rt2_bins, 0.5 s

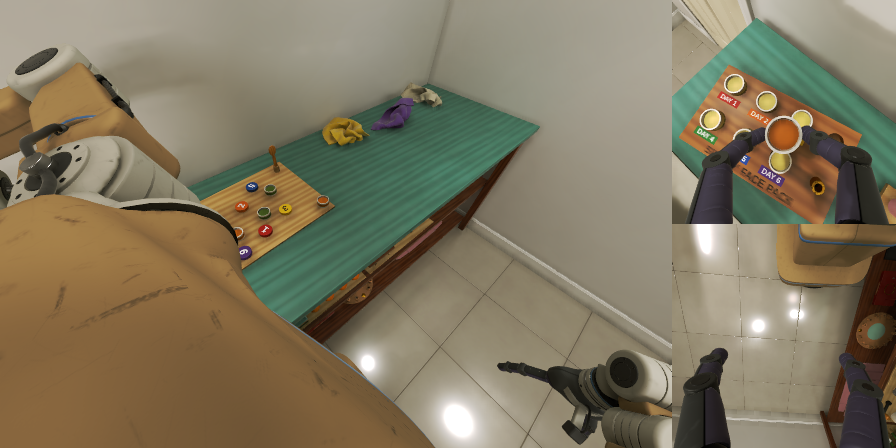R 407 -199 -23, 0 0 -100, 0 100 0, 126, tips 0 -74 146, 0 74 147. L -247 740 126, -32 35 -88, 75 66 0, 35, tips 0 26 146, 0 -26 146. Base. Head 48 51. Camera 68 60 598, 42 47 -78, 74 -67 0

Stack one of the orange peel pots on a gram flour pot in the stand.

0 128 128 128 128 128 128 0 128 128 128 128 128 128 39 134 113 130 127 153 215 128 128 128 128 128 128 128 128 128 128 128
